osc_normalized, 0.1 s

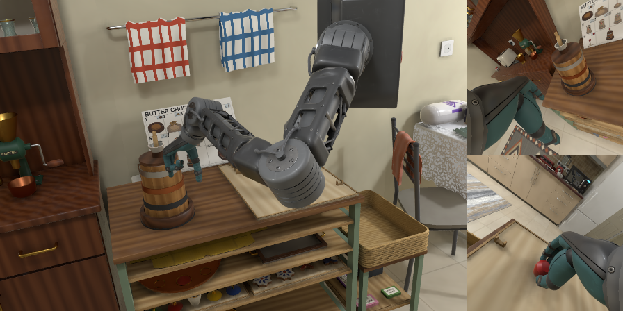R 178 -204 41, 0 0 -100, -60 80 0, 30, tips 15 24 124, 24 69 125, 6 69 125, -10 40 64. L 462 260 269, -1 -1 -100, -99 17 1, 55, tips 15 1 125, 15 -94 126, 6 -44 74, -10 -40 66. Base. Camera -45 1188 749, 33 -86 -38, -94 -32 -8

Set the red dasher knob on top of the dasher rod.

[0.046, 0.023, 0.087, 0.000, 0.001, -0.028, 0.68, 0.000, 0.000, 0.000, 0.000, 0.000, 0.000, 0.000, 0.000, 0.000, 0.000, 0.000, -0.008, 0.000, 0.000, 0.000, 0.000, 0.000, 0.000, -0.14, 0.000, 0.000, 0.000, 0.000, 0.000, 0.000, 0.000, 0.000, 0.000, 0.000, 0.000, 0.000, 0.000, 0.000, 0.000]
